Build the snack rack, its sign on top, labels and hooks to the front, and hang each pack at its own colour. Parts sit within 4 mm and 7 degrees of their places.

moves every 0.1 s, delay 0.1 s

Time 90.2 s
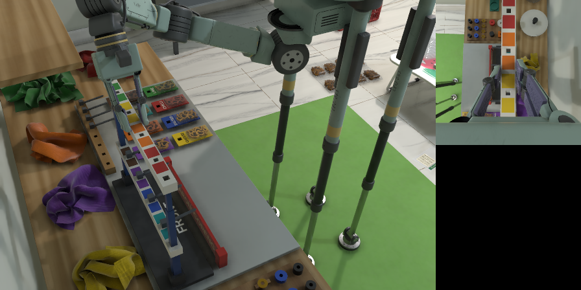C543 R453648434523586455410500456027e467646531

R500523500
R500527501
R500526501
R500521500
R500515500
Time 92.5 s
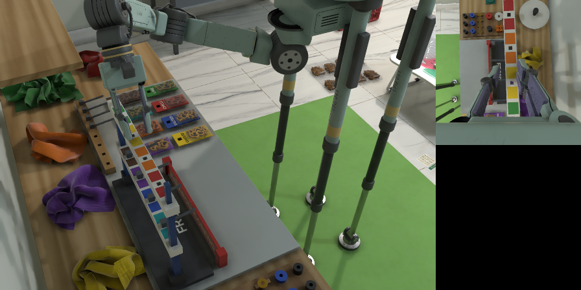C543 R453657440519587454407501462029e463652541

R498488550501516499500
R497493549501516499500
R493500546502516499500
R490507544502516499500
R488516542502516499500
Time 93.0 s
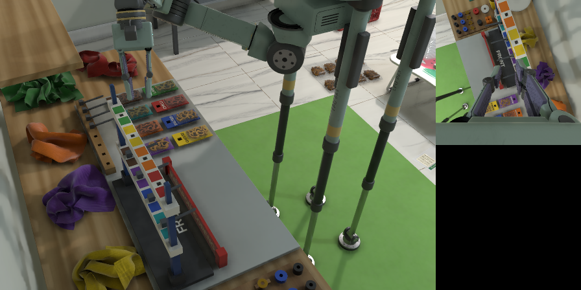C543 R451652466505587452400501492027e464651567

R485523540502517499500
R482528540502517499500
R482531537501516499500
R481533537501517500500
R479533537502518500500
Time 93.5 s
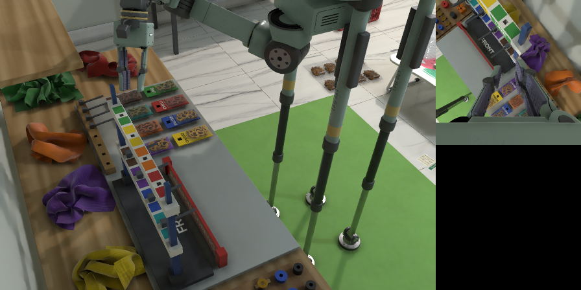C543 R443664488491589454403502523027e470658589

R478532534502517499500e512518526
R476534532502517499500
R473535529502517499500
R471534527502517500500
R468535525501517500500
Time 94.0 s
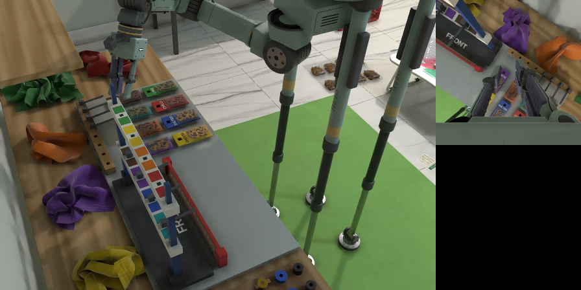C543 R431683506479590462415502553027e476667604

R468534523501517500500
R467535522502517500500
R467534522502517500500
R467535521501517500500
R468534520501516500500
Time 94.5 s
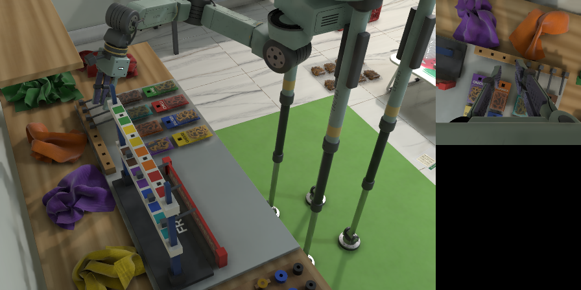C543 R413702519468591473437501578027e479674608

R473531517501514500500
R480526513501511501500
R489519507501506501500
R495514503
R499509500
